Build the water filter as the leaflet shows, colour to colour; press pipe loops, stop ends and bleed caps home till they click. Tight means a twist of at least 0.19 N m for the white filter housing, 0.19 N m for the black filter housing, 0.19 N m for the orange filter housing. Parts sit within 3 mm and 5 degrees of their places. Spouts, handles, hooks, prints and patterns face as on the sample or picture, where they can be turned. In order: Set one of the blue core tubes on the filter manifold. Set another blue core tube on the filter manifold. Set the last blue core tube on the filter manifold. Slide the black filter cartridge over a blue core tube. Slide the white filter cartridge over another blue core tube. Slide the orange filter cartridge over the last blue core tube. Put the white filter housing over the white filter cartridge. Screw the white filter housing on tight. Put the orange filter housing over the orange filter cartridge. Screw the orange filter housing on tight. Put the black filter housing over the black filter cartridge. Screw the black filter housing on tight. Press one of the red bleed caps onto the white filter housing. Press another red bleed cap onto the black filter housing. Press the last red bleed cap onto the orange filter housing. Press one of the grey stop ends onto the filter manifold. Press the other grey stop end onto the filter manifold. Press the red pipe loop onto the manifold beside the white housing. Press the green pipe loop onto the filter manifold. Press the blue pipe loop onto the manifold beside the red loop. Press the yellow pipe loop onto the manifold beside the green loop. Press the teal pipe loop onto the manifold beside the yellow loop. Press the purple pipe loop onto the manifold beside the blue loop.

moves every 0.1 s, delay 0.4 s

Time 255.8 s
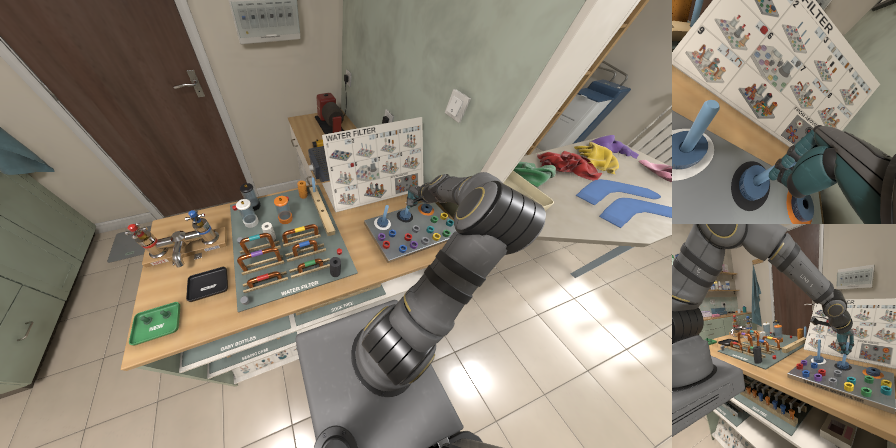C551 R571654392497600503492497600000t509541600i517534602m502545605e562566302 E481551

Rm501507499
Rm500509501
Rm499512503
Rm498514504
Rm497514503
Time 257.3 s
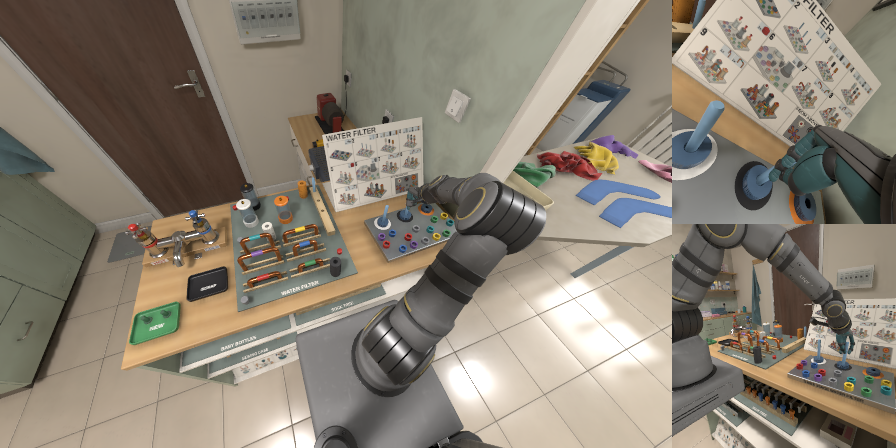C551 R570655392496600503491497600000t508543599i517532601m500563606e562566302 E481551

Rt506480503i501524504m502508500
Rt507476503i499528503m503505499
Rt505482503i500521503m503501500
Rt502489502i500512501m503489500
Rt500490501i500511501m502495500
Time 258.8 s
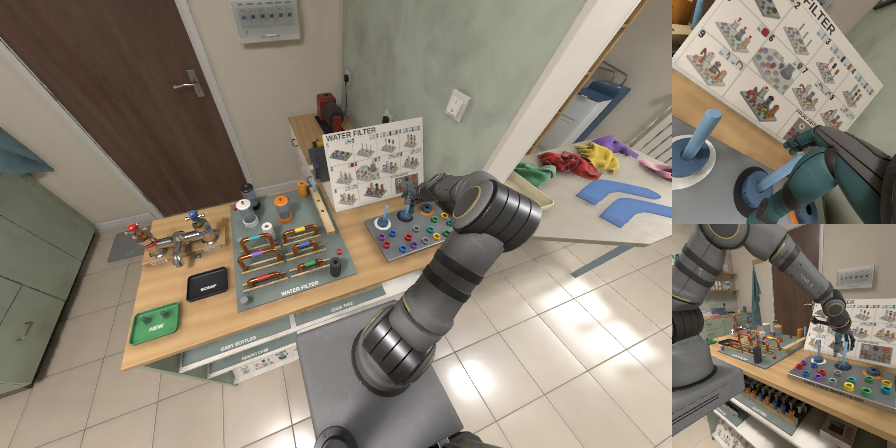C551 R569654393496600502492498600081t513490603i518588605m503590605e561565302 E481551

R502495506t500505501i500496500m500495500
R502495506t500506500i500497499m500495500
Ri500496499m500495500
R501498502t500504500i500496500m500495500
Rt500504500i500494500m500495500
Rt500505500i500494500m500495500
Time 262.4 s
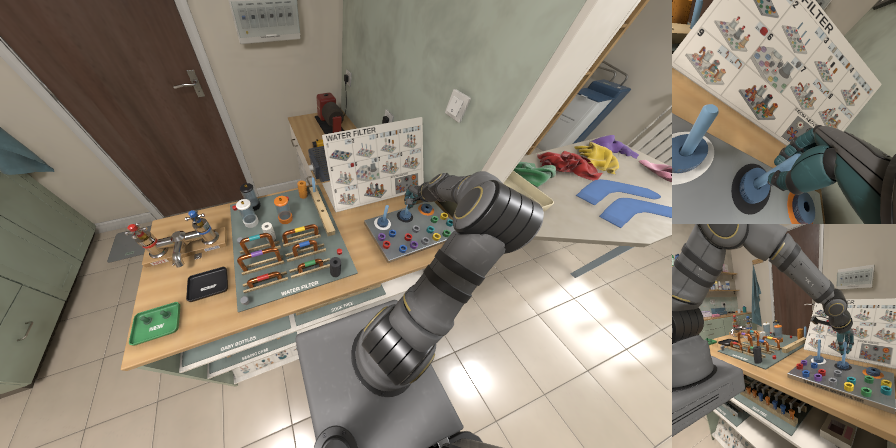C551 R570654393496600502492498600007t513532605i518554605m504551606e562566302 E481551

R500503499t501510496i499494498
R500505499m500497499
R500506499t501510496i500492497m500496498
R499507499t501512495i500490497
Rt501513494i500489496m501495498
Rt501513495
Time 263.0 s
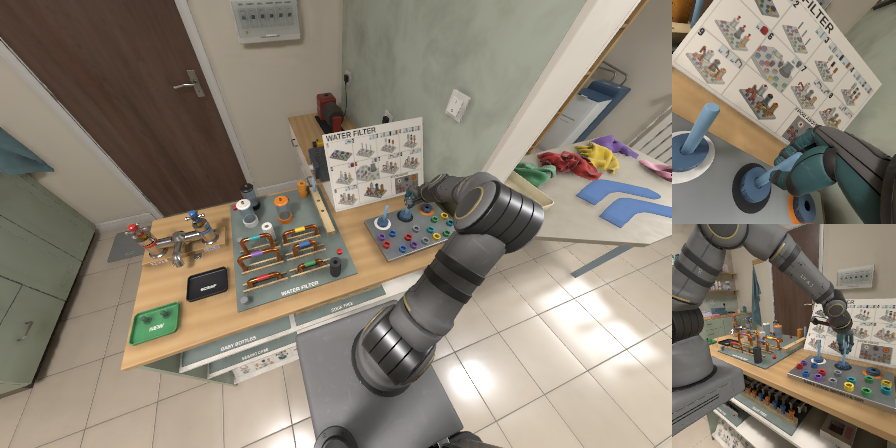C551 R570655393496600502492497600004t513535603i517553605m503550605e562566302 E481551

hold
hold
R500505500
R500506499
R500507499
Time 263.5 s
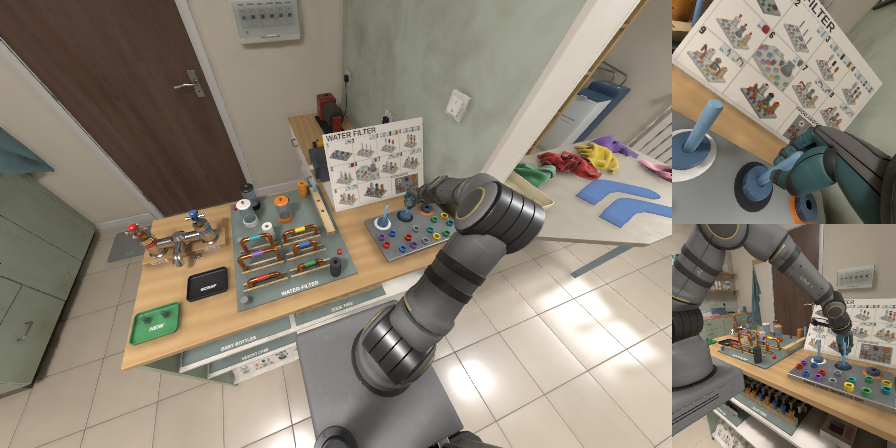C551 R570655392496600503492497600003t513535603i519552605m504549604e562566302 E481551

R500507499
R500507499
hold
hold
hold
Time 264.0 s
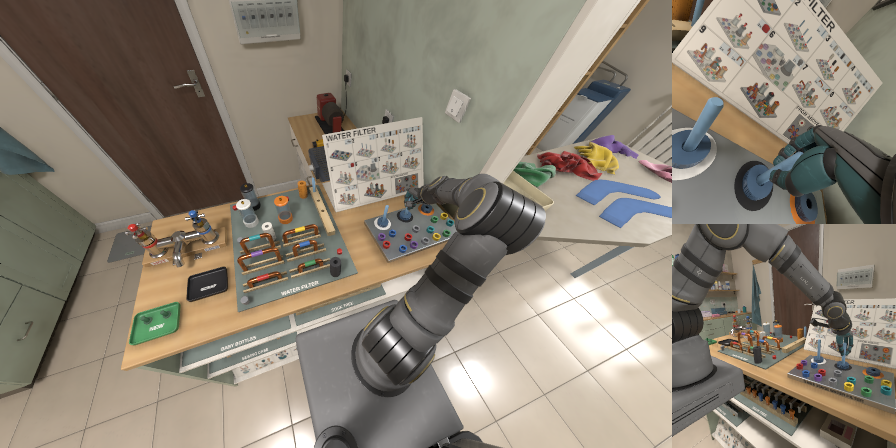C551 R570656392496600503492497600003t513535603i519552604m504549604e563566302 E481551

R500504500t501507498i499495499m500498500
R500501500t500501500i500499500m500499500
R500500500t500499500i500501500m500501500
R499497500t500498500i500501500m500502500
R499486500t500498500i500502500m500503500
R498474499t500497500i500503500m500503500
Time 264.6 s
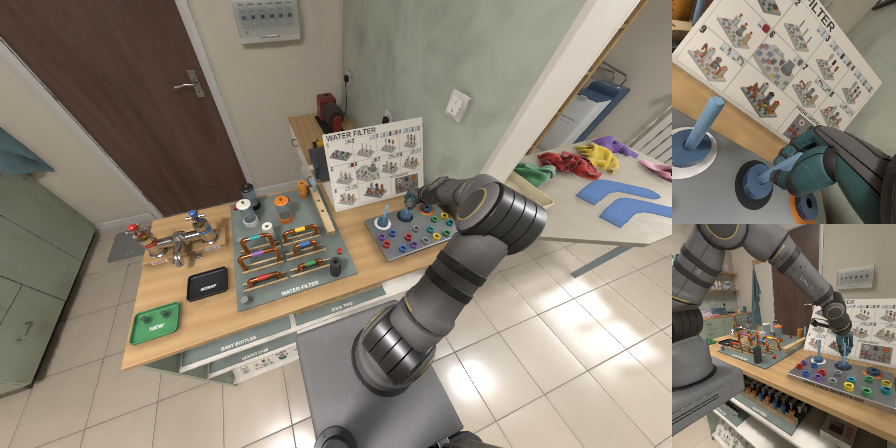C551 R571656392496600503492497600003t513535604i519552605m504549605e563566302 E481551

R492461497t500488500i500510500m500510500
R483458494t500487500i499509500
R467464489i499506500m500508500
R454474485i499500500m500502500
R445482484i500497500
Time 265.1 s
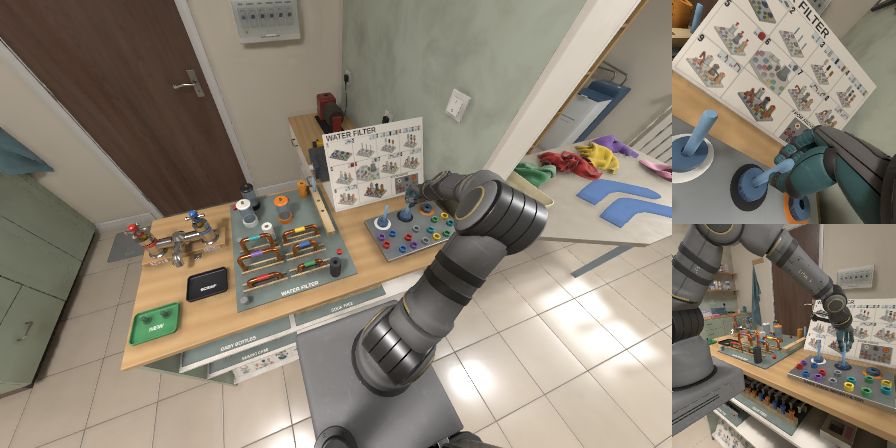C551 R570648391496600502492498600014t513530604i519557605m504555605e559562299 E481551

R442486485499500499500t500498500
R441488488i500499500
R440489492
R439489498
R440490503
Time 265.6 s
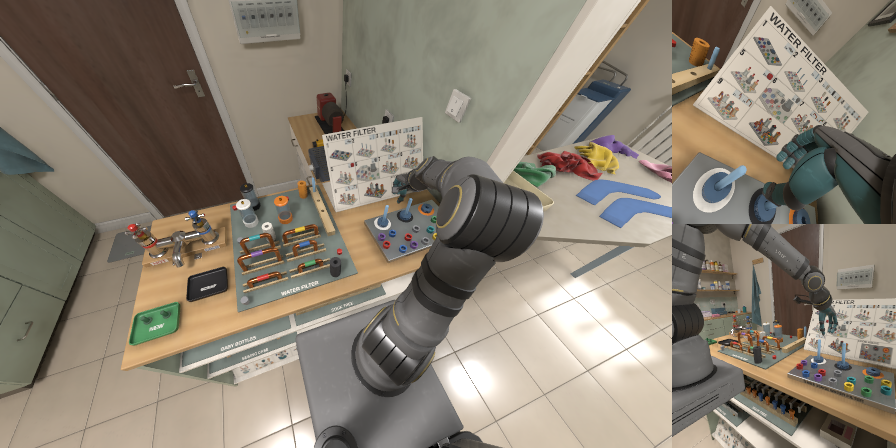C551 R550635385497600502492498600029t513519604i518561605m504561605e544553290 E481551

R440492510499500500500
R441494516
R444496524
R447497530500500500500
R451500537
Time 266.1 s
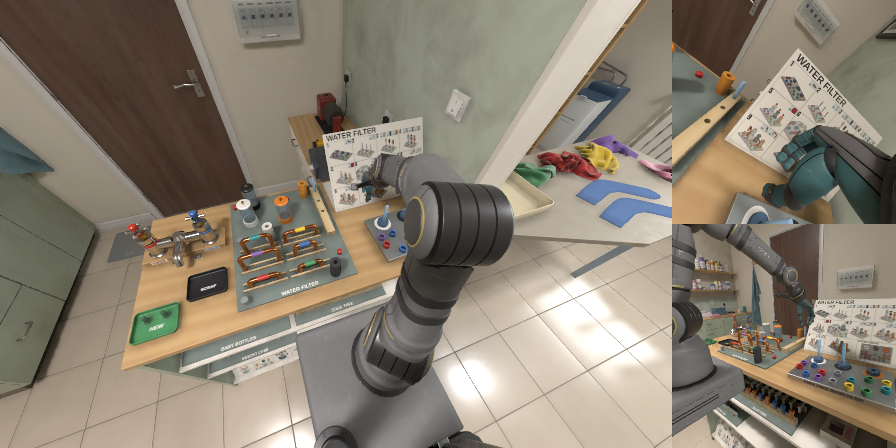C551 R522630384498600501491499600030t513518604i518561605m504561605e534550287 E481551

R454502542500500499500
R459505545
R462508548
R466512550
R469517550
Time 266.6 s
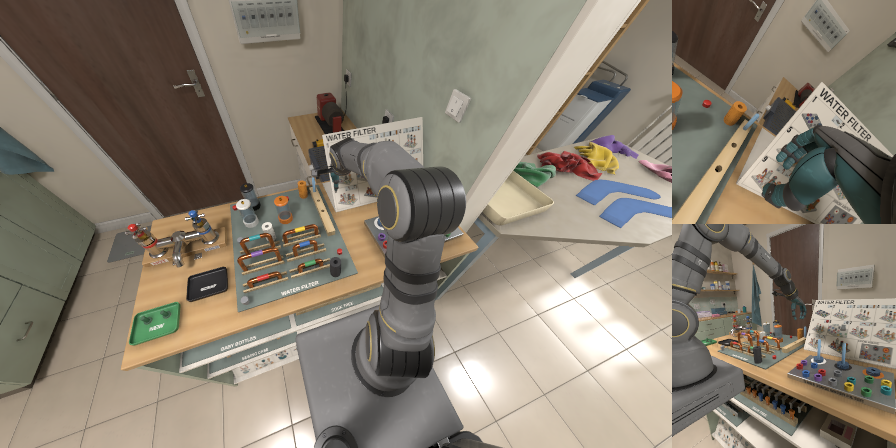C551 R500629395498600500491500600030t513518604i518561605m504561605e530554298 E481551

R475523544500500500500
R481528536
R489529524
R495525513501500500500
R499515505
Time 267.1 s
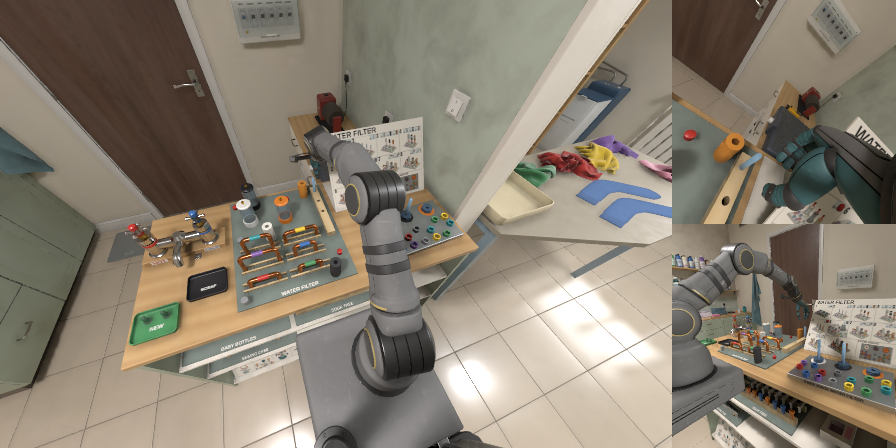C551 R481636419500600499492500600030t513518604i518561605m504561605e518577322 E481551

R501506502
hold
hold
hold
R502504501
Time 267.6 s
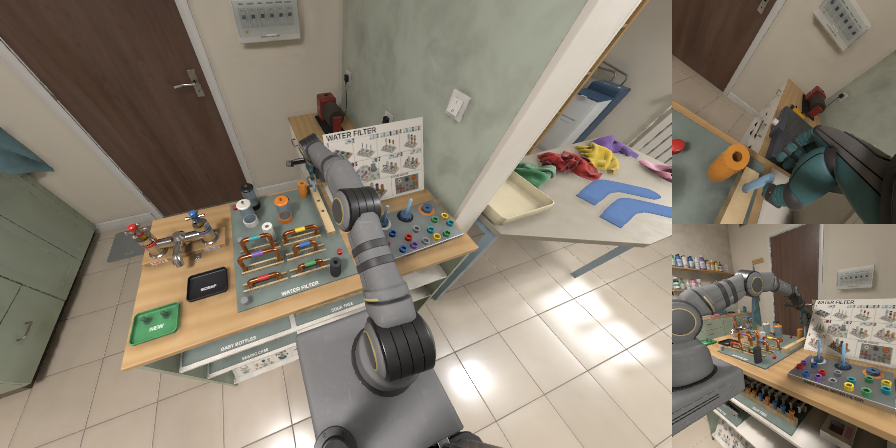C551 R478645425500600500492500600030t513518604i518561605m504561605e514589327 E481551

R503509501
R503512501
R501511500
R501511500
R500511500
R501511500
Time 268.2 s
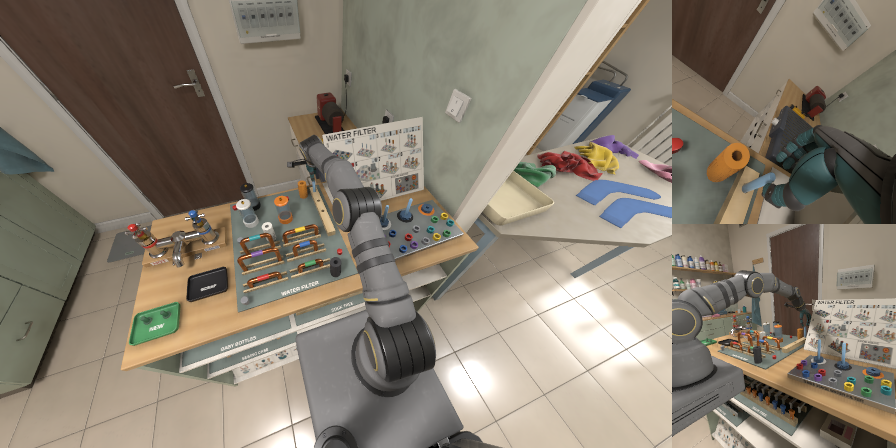C551 R479647425500600500492500600030t513518604i518561605m504561605e514590328 E481551

R500511500
R501511500
R501510500
R501506500
hold
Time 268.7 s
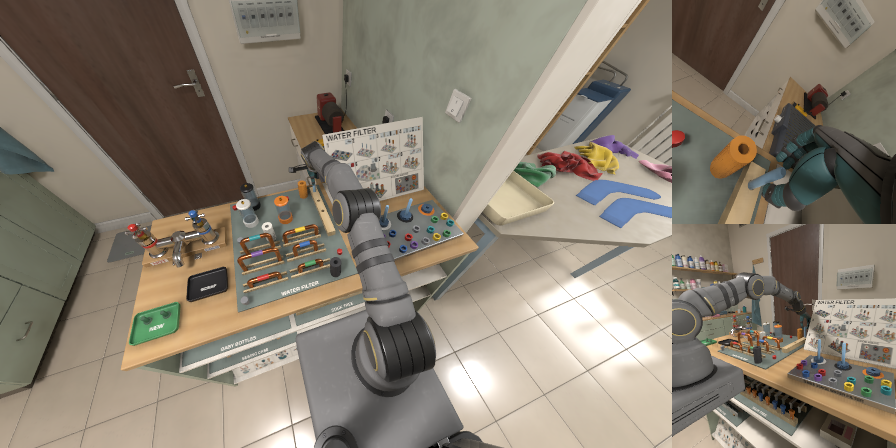C551 R479653425500600500492500600030t513518604i518561605m504561605e514592328 E481551

R500500500
hold
hold
Rt500501500i500498500m500498500
Rt500504500i500496500m500496500
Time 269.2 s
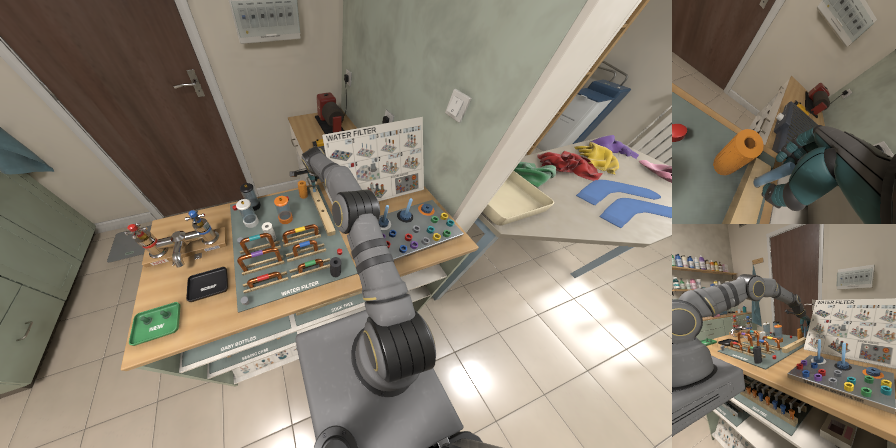C551 R479656426500600500492500600030t513518604i518561605m504561605e514593329 E481551

Rm500496500
Ri500496500m500495500
Rt500503500i500496500m500495500
Rm500495500
Ri500496500m500495500
Rt499503500i500496500m500495500
Rm500495500
Rt500503500i500496500m500495500
